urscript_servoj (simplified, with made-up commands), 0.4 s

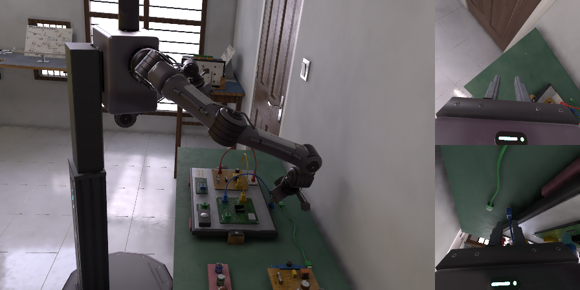R joints 48 58 -60 48 -75 28 -31, 489 -411 65, 12 62 -77, -96 -13 -26, 20. L joints 0 -2 -8 130 -15 -102 46, 471 147 243, 47 -4 -88, 34 -91 23, 30. Torso joints 830. Base. Camera -308 -1315 768, 46 79 -40, 88 -47 9
right: servoj([0.8338, 1.0113, -1.0489, 0.8375, -1.3019, 0.4971, -0.5478])
right: rq_move(210)
left: servoj([-0.0019, -0.0306, -0.1479, 2.2726, -0.2681, -1.7862, 0.8011])
left: rq_move(187)
set_torso([0.830])
set_base([0.000, 0.000, 0.0000])

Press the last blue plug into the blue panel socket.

right: servoj([0.8659, 0.9895, -1.1331, 0.8187, -1.2601, 0.5112, -0.5021])
right: rq_move(198)
left: servoj([0.0025, -0.0335, -0.1470, 2.2737, -0.2677, -1.7923, 0.7987])
set_torso([0.828])
set_base([0.000, 0.000, -0.0003])
